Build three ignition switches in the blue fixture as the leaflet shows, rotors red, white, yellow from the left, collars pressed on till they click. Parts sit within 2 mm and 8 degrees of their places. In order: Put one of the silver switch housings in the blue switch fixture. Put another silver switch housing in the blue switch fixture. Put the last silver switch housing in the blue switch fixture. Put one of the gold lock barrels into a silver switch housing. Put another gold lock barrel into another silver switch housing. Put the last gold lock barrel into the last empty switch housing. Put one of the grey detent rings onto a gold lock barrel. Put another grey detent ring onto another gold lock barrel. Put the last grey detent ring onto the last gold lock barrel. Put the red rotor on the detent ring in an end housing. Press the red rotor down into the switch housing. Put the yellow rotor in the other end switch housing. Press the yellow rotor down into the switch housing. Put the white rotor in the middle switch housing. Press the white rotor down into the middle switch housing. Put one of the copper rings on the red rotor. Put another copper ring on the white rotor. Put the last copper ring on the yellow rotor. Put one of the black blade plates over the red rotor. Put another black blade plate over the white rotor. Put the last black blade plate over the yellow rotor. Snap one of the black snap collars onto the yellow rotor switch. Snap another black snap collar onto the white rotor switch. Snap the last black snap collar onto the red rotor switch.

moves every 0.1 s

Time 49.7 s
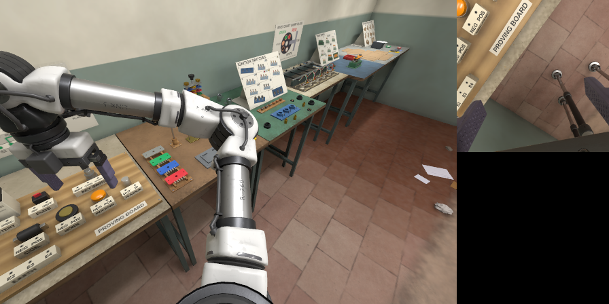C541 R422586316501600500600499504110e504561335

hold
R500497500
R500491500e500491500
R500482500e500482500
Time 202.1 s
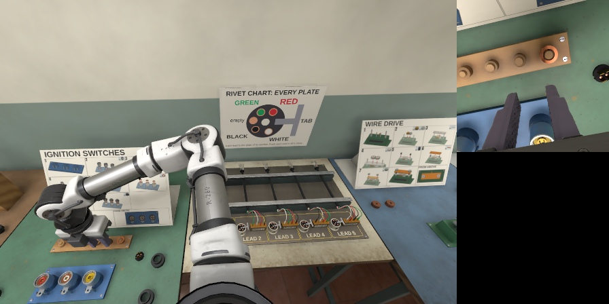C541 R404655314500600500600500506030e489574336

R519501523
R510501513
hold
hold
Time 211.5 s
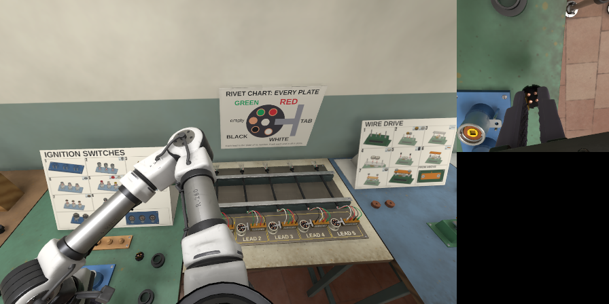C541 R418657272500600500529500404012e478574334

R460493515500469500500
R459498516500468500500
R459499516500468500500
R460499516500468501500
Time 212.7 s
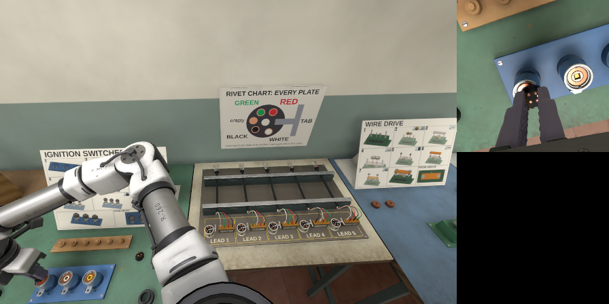C541 R370653291500600500600500501012e453577324

hold
hold
hold
R500504497
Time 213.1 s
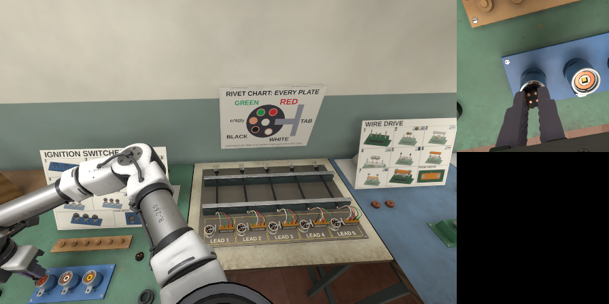C541 R369653291500600500600500505012e452578323

R500508494
R500510494
R500509498
R500508500
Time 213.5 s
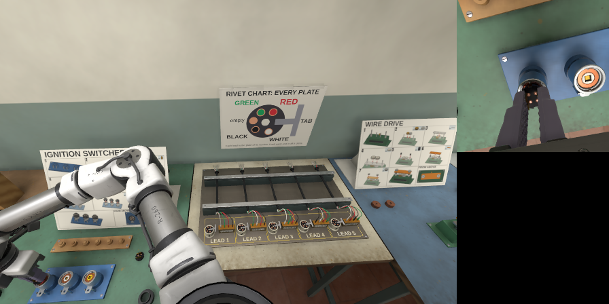C541 R369656290500600500600500505012e451579323

R500507500
R499506500
R500505500
hold
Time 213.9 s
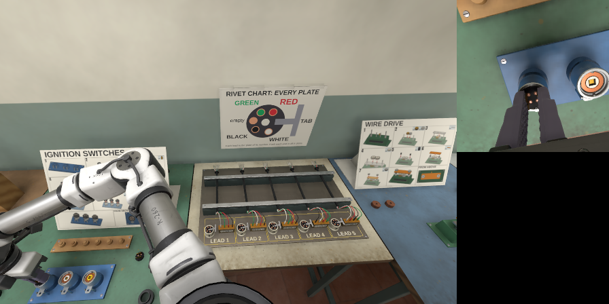C541 R369659290500600500600500505012e451580323

R500502500
hold
hold
R500501500500500500510
R500500500
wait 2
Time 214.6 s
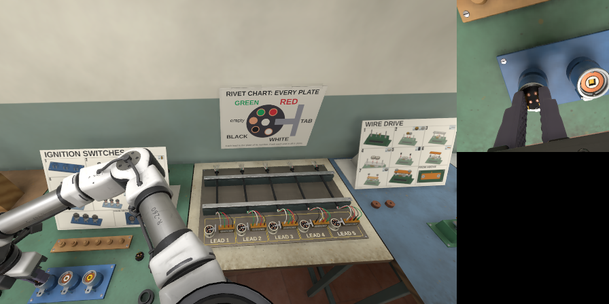C541 R369659290500600500600500505015e451580323

hold
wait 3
R500493500
R501487500
R504484501500502501500
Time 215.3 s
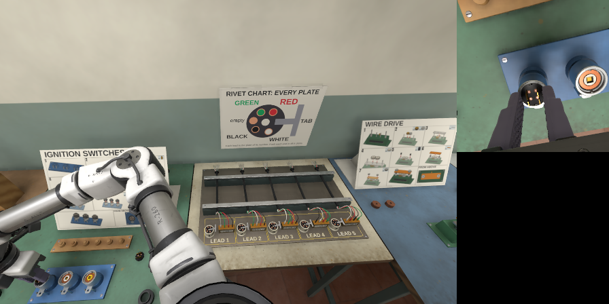C541 R369656290500600500600500505022e451579323

R509486503500505500500
R520491507500512500500
R530496511500519500500
R538500513500524500500
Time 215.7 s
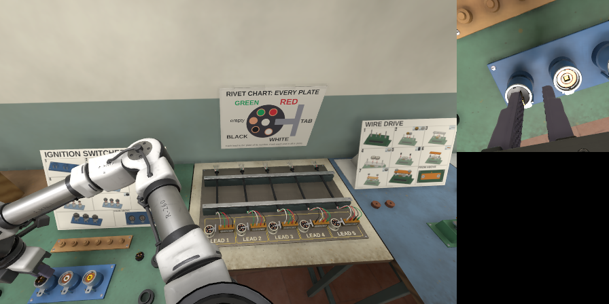C541 R376652292500600500599500490022e459576327

R542500514500525500500
R543501515500526499500
R544501515500527499500
R544501515500527499500e542497512
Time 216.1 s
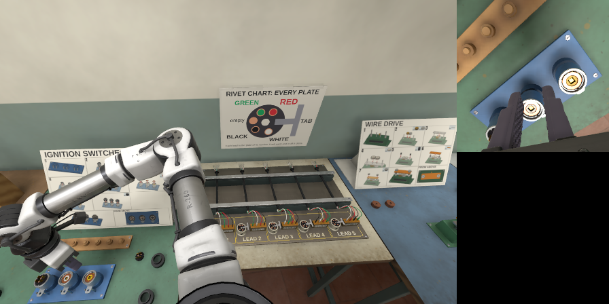C541 R391652297500600500591500459022e474573333

R544500515500527500500
R544500515500526500500
R544500515500526500500
R543500514500526499500
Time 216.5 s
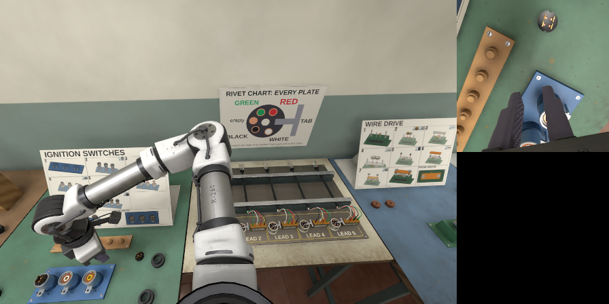C541 R411652304499600500567501425022e493571336

R542500514499526499500
R535501512499521500500
R526501509500516500500
R513500504
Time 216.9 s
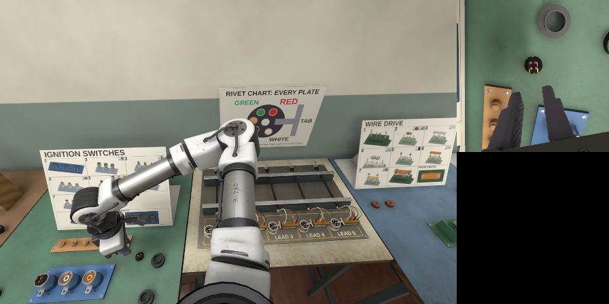C541 R425652308499600500541500409022e509569336

R504500501500503499500
R500500500
R500500500
hold
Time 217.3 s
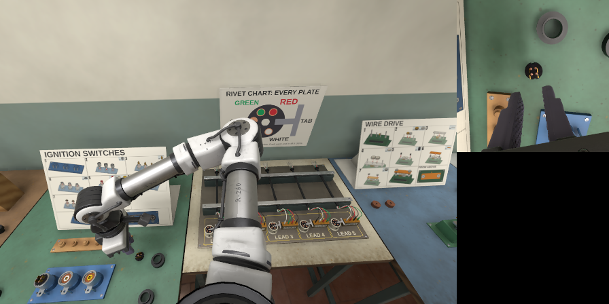C541 R427652309500600500538500408022e510569336

R501506500500501500500
R502518500500504500500
R503530500500506500500
R503535500500506500500
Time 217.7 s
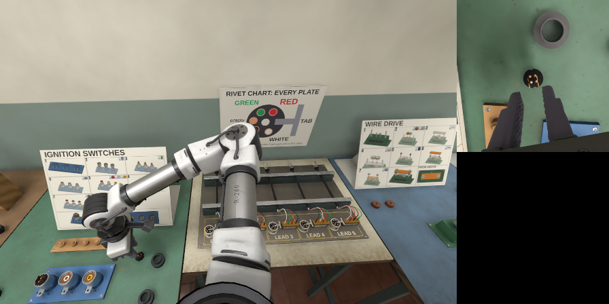C541 R428660308500600500533500406022e509572336

R503532500500505500500
R502525500
R501518500
R500511500
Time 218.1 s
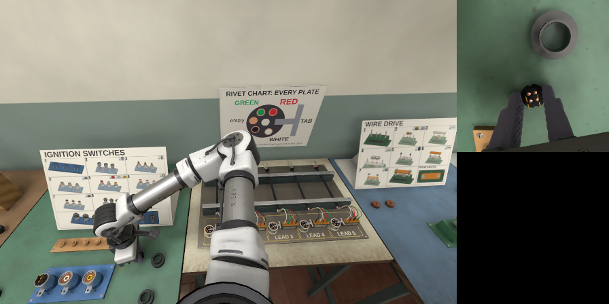C541 R428670308500600500530500405022e508579337

R499507500
hold
R500505500500500500486
hold
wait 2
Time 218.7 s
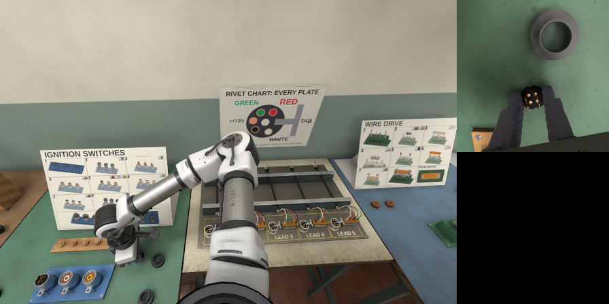C541 R428670309500600500530500405022e508579337

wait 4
R500505500500500500495
hold
hold
R500497500
R500488500
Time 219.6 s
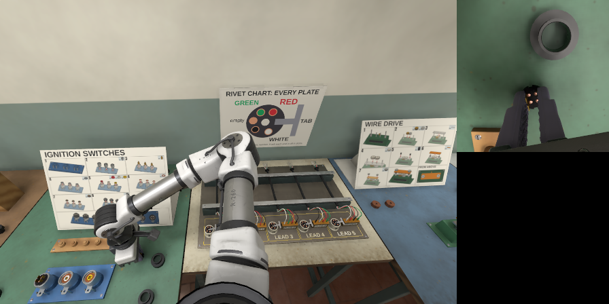C541 R428670308500600500530500405012e508579337

R498473500500498500500
R494462497500495500500
R484460494500486500500
R473466490500477500500
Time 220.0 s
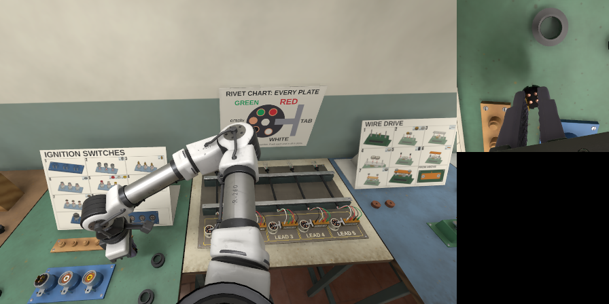C541 R425657307500600500538500408012e507572337

R465479487500469500500
R461491485500466500500
R459499485500464500500
R459500485500464500500
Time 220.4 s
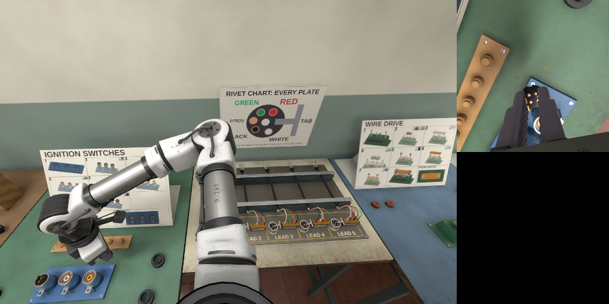C541 R410652302500600500575500434012e491570336

R459500485500464500500
R460500484500465501500
R460500485500465501500
R463500486500467501500
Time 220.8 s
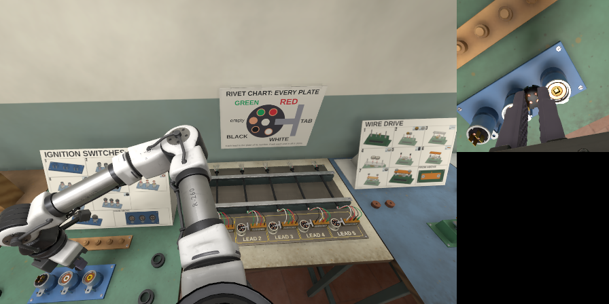C541 R394652296500600500598500478012e474573333

R471502489500474500500
R481505493501483500500
R491504497501492501500
R497502499500497501500
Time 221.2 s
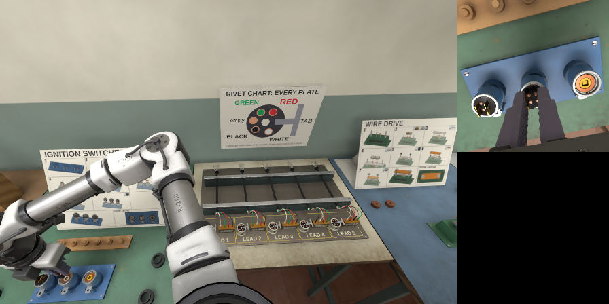C541 R385653293500600500600500505012e465575330

hold
hold
R500504497
R501508493
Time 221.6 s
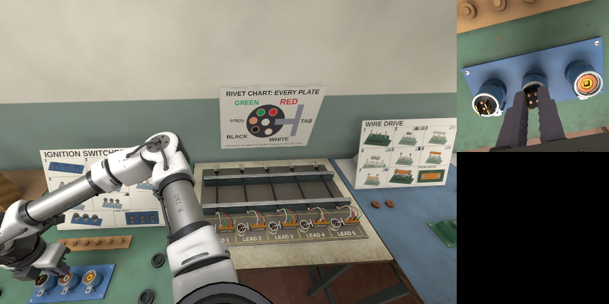C541 R385653292500600500600500506012e466575330

R501510494
R500508498
R500507500
R500507500
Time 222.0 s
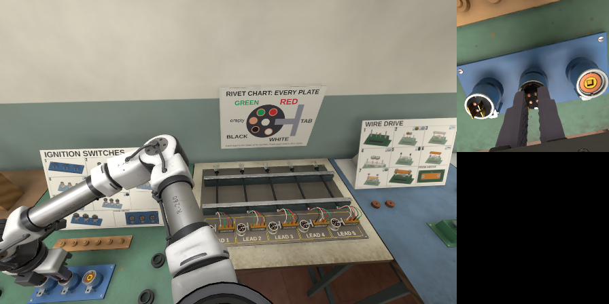C541 R385657291500600500600500506012e465577330

R500506500
R500505500
hold
hold
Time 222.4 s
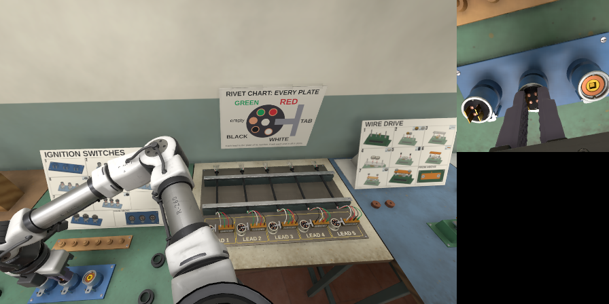C541 R385659291500600500600500506012e464578330

R500501500500500500510
R500500500
hold
hold
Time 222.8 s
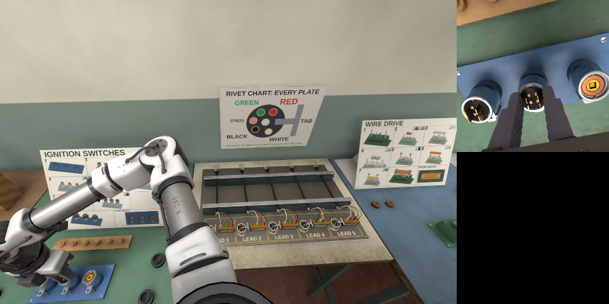C541 R385658291500600500600500506022e464578330

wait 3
R500494500
R500488500
R500484500502500500500
R500484501504500500500
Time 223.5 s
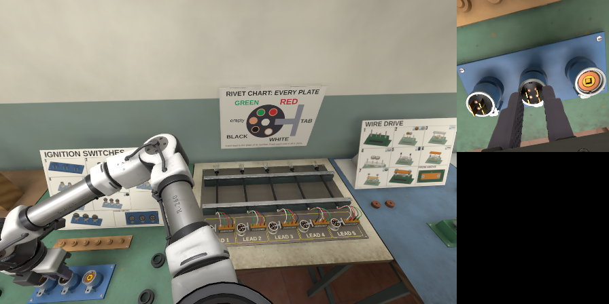C541 R385655291500600501600500506022e465575330

R500487501507500500500
R500492502508500500500
R499497501506500500500
hold
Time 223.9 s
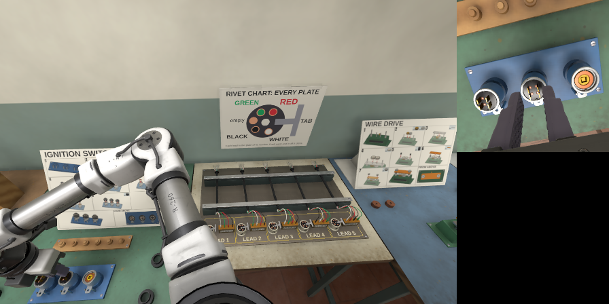C541 R385651291500600510600500506022e463571328

R500500501
hold
hold
B500502500
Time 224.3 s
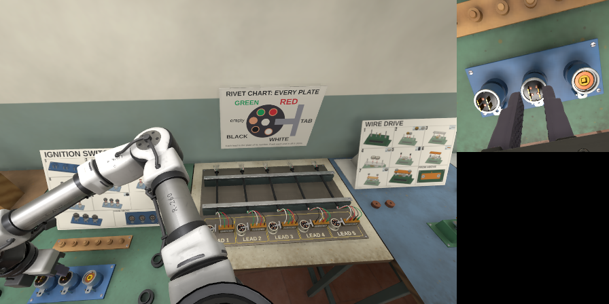C541 R385651292500599510600500506022e462571328

B499506500
B498513500
B496519500
B495526500
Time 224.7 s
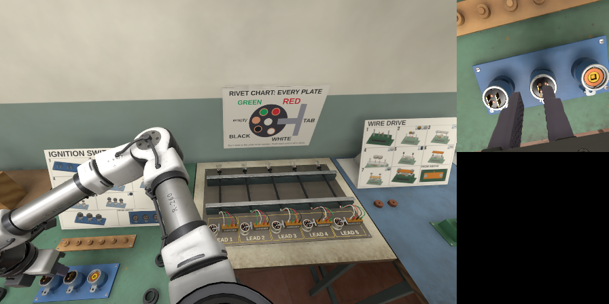C541 R385651292500599510600500506022e462570328

B495531500
B494536500
B494539500
B493542500
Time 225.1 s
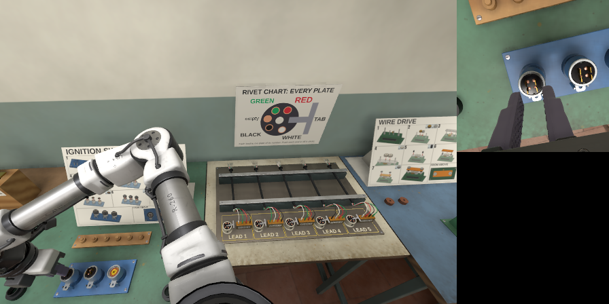C541 R385651292500599510600500506022e462570328

B493544500
B492544500
B493543500
B493541500
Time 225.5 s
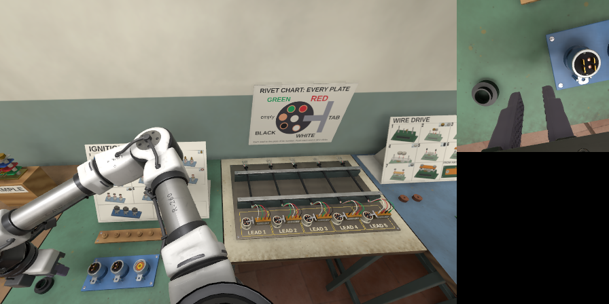C541 R385651292500599510600500506022e461571328

B494538500
B494534500
B495529500
B496523500
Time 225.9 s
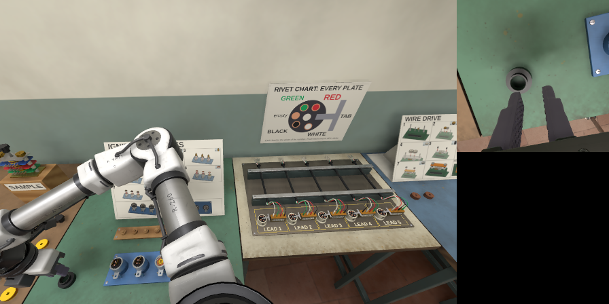C541 R385651292500599510600500506022e463571328

B497517500
B498510500
B500505500
B503505501
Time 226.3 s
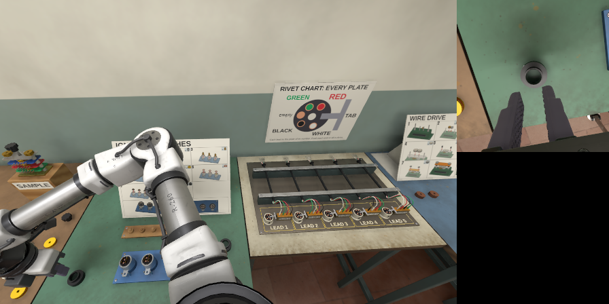C541 R385651292500599510600500506022e463571328

B507510500
B511517500
B516524500
B519530500
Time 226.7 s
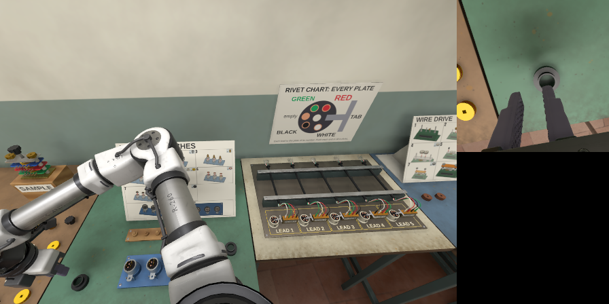C541 R385651292500599510600500506022e462571328

B523535500
B525539500
B527542500
B528544500
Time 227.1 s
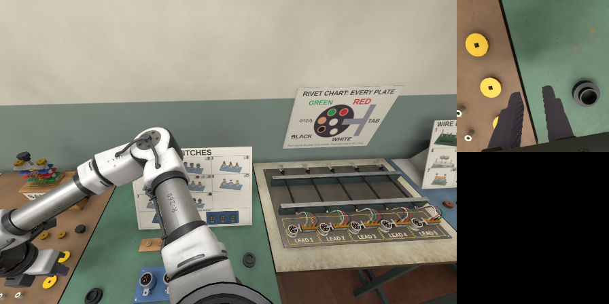C541 R385651292500599510600500506022e462571328

B529544500
B528543500
B527542500
B525539500
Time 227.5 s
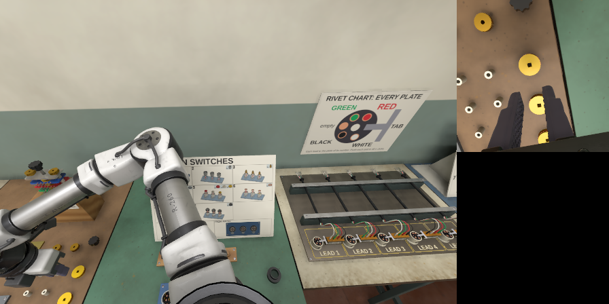C541 R385651292500599510600500506022e463570328

B523535500
B520531500
B517526500
B512519501
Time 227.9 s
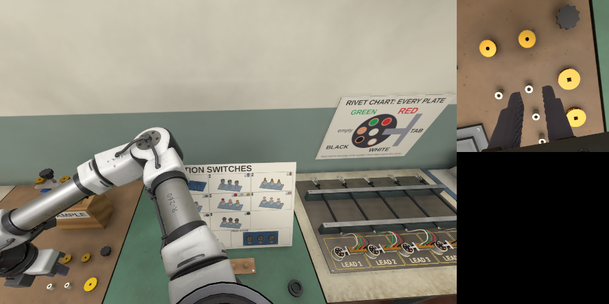C541 R385651292500599510600500506022e463570328

B508512501
hold
hold
hold
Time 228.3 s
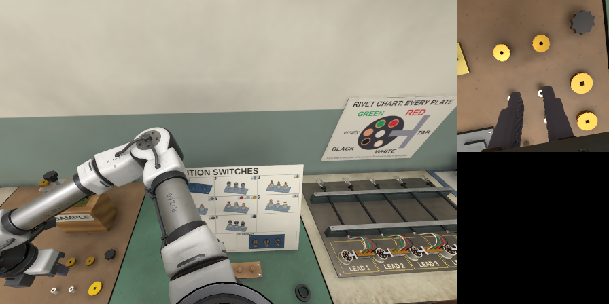C541 R385651292500599510600500506022e463571328

hold
hold
R509501512500502500500
R520500525500505500500
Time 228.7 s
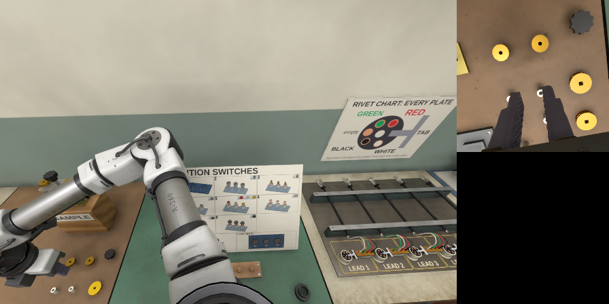C541 R385651292500599510600500506022e464570329

R530500538500507500500
R534501543500508500500
R536502546500509500500
R536501546500509500500
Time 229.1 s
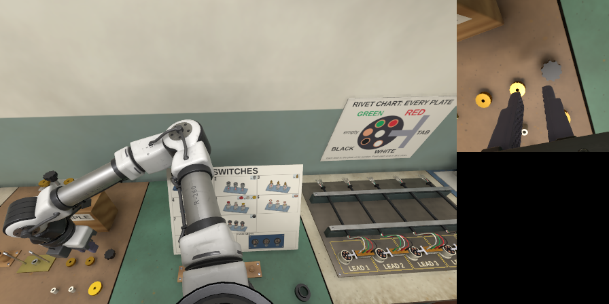C541 R399651309501599510600500494022e481569334

R536501545500509500500
R537501545500509500500
R536501546500508500500
R536501546500508499500
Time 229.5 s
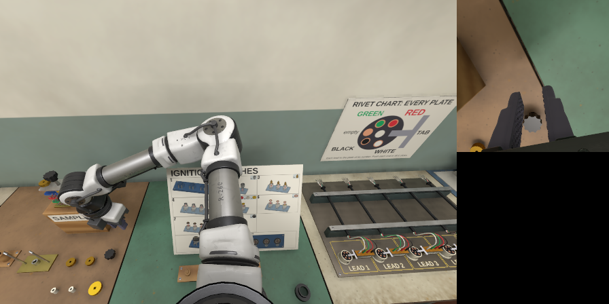C541 R414652328501600510598500482022e499568336

R536501546501509499500
R536500546501509500500
R537500545500509500500
R538501544500509500500
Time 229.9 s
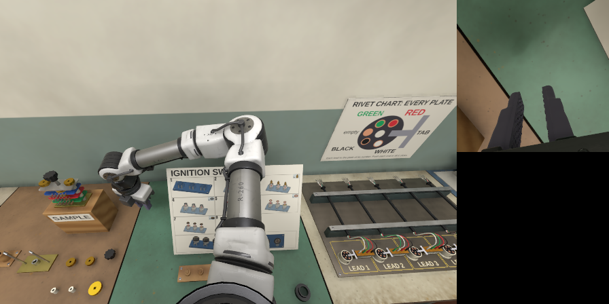C541 R429652346503599510595500470022e513567335

R540501541500509500500
R543501538500508500500
R548500532500508500500
R552500526500508499500
